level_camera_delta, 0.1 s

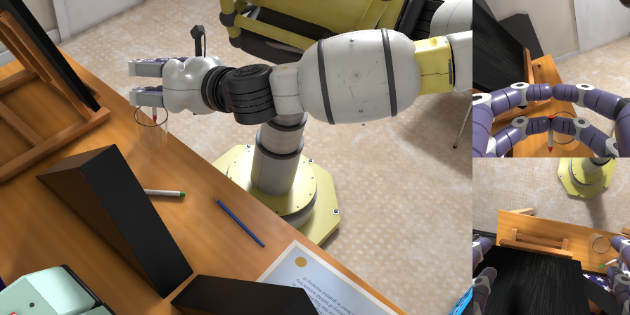R -286 609 1077, 0 100 0, 87 0 -50, 202, tips 29 -117 235, 29 116 235, -29 116 235, -29 -116 235. L -128 768 895, -60 48 64, 79 29 53, 0, tips 29 12 210, 29 -10 210, -29 -14 211, -29 13 211. Camera 977, 6 75 66, 100 -8 0

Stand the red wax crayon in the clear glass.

R500500500500500500500r500500500 L483494515532490499500t500498499i500502499m500504498r500497498
